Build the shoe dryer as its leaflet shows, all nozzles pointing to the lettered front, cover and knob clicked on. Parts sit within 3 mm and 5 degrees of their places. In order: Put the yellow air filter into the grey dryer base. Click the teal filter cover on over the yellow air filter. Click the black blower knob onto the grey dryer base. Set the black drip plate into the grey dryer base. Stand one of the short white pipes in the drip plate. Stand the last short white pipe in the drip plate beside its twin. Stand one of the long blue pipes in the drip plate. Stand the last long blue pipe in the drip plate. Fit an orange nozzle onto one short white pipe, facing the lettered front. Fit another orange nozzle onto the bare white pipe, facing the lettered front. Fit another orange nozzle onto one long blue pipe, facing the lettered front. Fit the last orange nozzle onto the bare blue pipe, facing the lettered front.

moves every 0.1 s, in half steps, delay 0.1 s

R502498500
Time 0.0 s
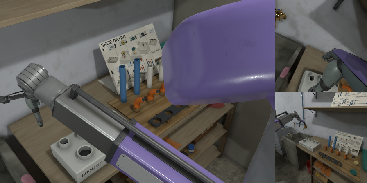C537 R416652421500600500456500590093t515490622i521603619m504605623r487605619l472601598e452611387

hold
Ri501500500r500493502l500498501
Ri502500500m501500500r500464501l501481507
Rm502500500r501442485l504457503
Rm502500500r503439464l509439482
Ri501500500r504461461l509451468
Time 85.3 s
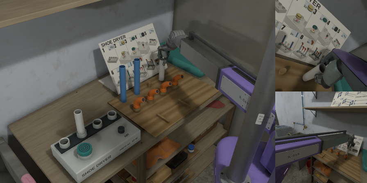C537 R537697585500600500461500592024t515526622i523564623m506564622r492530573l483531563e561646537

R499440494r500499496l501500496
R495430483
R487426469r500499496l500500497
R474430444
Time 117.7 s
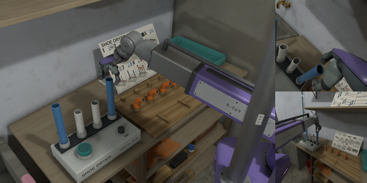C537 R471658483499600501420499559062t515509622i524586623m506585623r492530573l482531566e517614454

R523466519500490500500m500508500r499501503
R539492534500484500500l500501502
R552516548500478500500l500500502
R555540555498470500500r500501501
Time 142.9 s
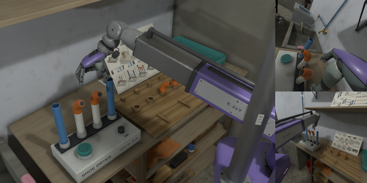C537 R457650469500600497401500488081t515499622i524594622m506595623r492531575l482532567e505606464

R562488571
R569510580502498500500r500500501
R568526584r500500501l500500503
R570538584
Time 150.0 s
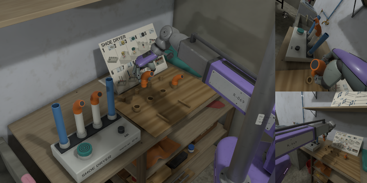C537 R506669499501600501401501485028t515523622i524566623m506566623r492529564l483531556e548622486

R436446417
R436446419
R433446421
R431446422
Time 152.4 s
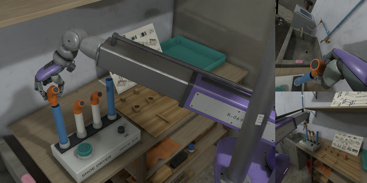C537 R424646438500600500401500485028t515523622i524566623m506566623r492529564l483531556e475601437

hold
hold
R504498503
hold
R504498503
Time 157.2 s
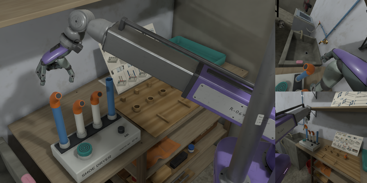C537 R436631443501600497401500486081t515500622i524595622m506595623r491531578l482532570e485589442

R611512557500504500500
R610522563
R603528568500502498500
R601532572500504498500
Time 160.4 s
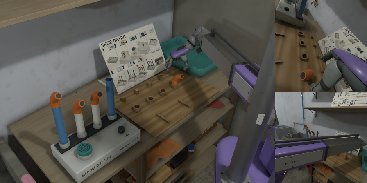C537 R555697566500600499400500502081t515500622i524595622m506595623r491531578l482532570e588646545

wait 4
R501496496
hold
R501496496
hold
hold
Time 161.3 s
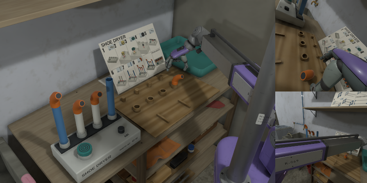C537 R554697566500600499400500502081t515500622i524595622m506595623r491531578l482532570e588646544

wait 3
R501508496t500503500i500497501m500497500
R501520496t500507500i500493501m500494500
R502542498t500510500i500490501m500491500
R502558498t500511500i500489501m500490500
R502570498t500509500i500489500m500489500
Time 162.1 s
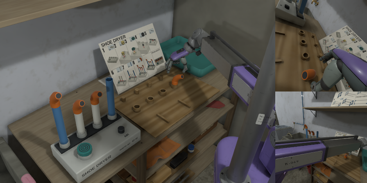C537 R554702566500600499400500502069t515505622i524588623m506590623r491531578l482532570e588650544

R500566498t500507500i500489500m500489500
R500550498t500505500i500490500m500488500
R500530498t500505500i500490500m500488500
R503512496t500506500i500495500m501494500
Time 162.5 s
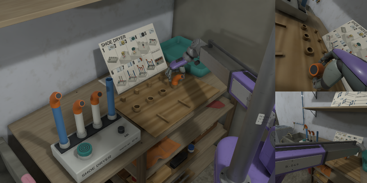C537 R554716566500600499400500502045t515515622i524575623m506576623r491531578l482532570e587662545

Rt500507500i500495500m501495500
Rt500508500
R500498498t500499500i500499500
Rt500506498i499495499m499494498r500499498l500500499
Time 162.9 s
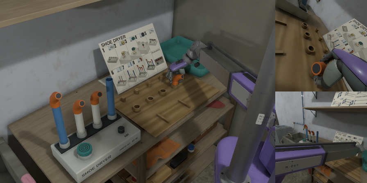C537 R554717566500600499400500502032t515522622i524569623m507569624r491531578l482532570e588663544

Rt501515495i498491498m499490496r500499496l501499497
Rt502522493i498489497m499488495l502499496
R502496498r500499496l502500496
Rt502522494i499488498m500488496r500499496l502500496
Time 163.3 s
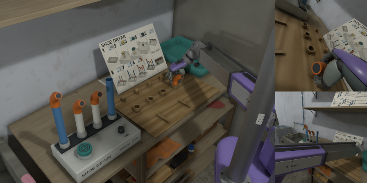C537 R554718566500600499400500502029t515523622i523567623m506567623r491531576l482531567e587664544

Rt501519495i499490498m500489497r500499496l501499496
R502490498t500515496i499492498m500491497r500499496l501499496
R502480498i499492498r500499496l500499496
R501462496r500499496
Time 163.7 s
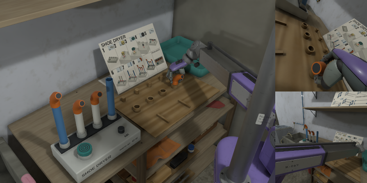C537 R554717566500600499400500502029t515523622i524566623m506567623r491529572l484530562e587663545

R499442496r500499496l500500498
R486428485r500499496
R469418472
R450418454t501518495i498491498m500490496r500500496l500501499
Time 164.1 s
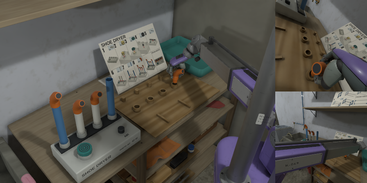C537 R553707565500600500400500502029t515522622i524566623m506567623r492528568l483530558e587654543

R440422442t501520494i498490498m500489496
R433428435t502523493i498489498m499488496
R431430432r500501498
R430432430r500501498
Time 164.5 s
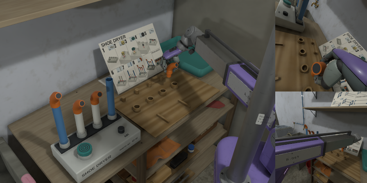C537 R541691554501600500400501502029t515523622i524566623m507567623r492528565l483531557e576641533

R430436428t501515496i499492498m500491497r500501497l501500500
R432438426r500500498
R431438424
R431440424t501517495
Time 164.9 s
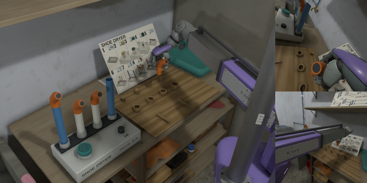C537 R526678540501600500400501502029t515522622i524566623m506567623r492529564l483531556e564629520

R431440424t500516496
R433440424
R433442424
R433444424498502502500t501516496
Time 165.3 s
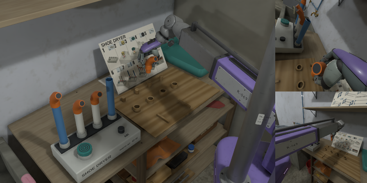C537 R512666525501600500400501502029t515522622i524566623m506567623r492529564l483531556e552619506

R431446422
R429446420
R431448422
R429452422
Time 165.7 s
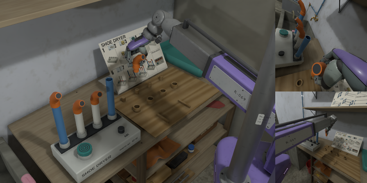C537 R497655509501600499400501503029t515522622i524566623m506567623r492529564l483531556e540610492

R427456419
R429462422
R434470429t502517495
R442482438
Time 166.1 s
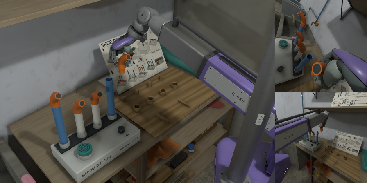C537 R482646493501600499400501503029t515522622i524566623m506567623r492529564l483531556e527602478

R452494450t501516496
R469504468t501517495
R485512483t501516496
R497512493
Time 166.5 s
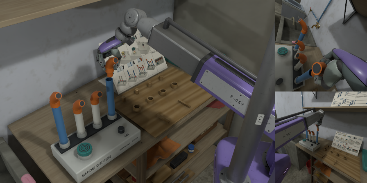C537 R471645482501600499400501503029t515522622i524566623m506567623r492529564l483531556e518601470

hold
hold
hold
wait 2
R504498503
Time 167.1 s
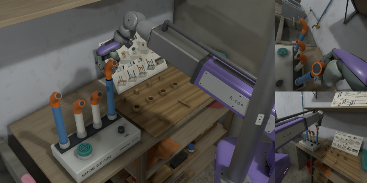C537 R471646482500600499400500503029t515522622i524566623m506567623r492529564l483531556e517603469

hold
hold
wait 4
R502500498500498500500
R502504498
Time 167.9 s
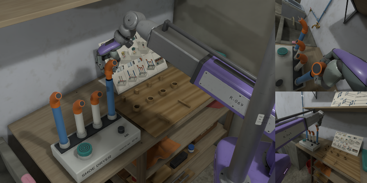C537 R471646482500600499400500503029t515522622i524566623m506567623r492529564l483531556e518603470

R502508500500496500500
R502510500
R504510501
R504510499
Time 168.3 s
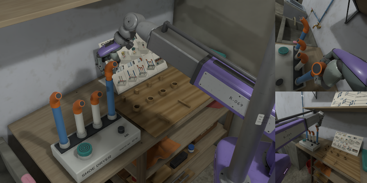C537 R471649482500600499400500501029t515522622i524566623m506567623r492529564l483531556e517604470

R502510498
R500510498
R502510500
R502510500
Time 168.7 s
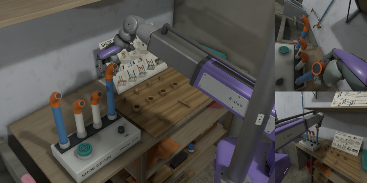C537 R471651482500600499400500501029t515522622i524566623m506567623r492529564l483531556e518607470

R502510500
R502510498
R502508498
R502508498
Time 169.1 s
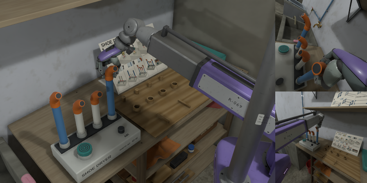C537 R471654482500600499400500501029t515522622i524566623m506567623r492529564l483531556e518608470

R502506498
Rt500517495
Rt501519494i499491498m500489496
Rt501521494i498489498m500488496
Rt501522493m500488495
Rt501512497i499495499m500494498r500500499
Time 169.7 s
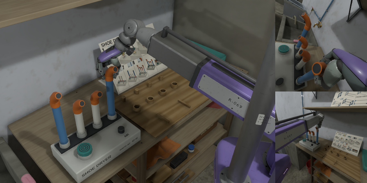C537 R471654482500600499400500501029t515522622i524566623m506567623r492529564l483531556e518609470

R502502500t501500500i501500500m499500500r500500501
Rt500499500i500501500m500501500r499500500
Ri500501500m500501500r500500499
R504500501t499500500i500501500m500501500r500500499
Rt500499500i500502500m500501500
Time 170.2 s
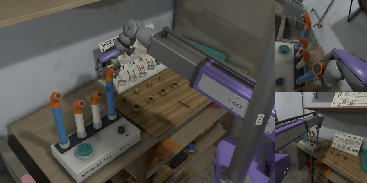C537 R471655482500600499400500501033t515520622i524567623m506568623r492528565l483531556e518610470

Rt500496500i500506500m500506500r500500501l500500501
R502498498t500492500i500511500m500511500r499501506l499500505
R502492498t500490500i500513500m500513500l500499507
R502480498t500489500i500513500m500512500l499501507
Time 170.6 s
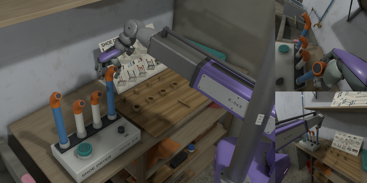C537 R471654482500600499400500501046t515515622i524575623m506576623r492529568l483531559e518609470

R502460498t500489500i500512499m500511499r500501503l500501504
R502436500t500489500i500511499m500511500r500501503l500501503
R502418498t500494500m500508500r500501503l501500505
R503412496t500498500r500501503l500500505
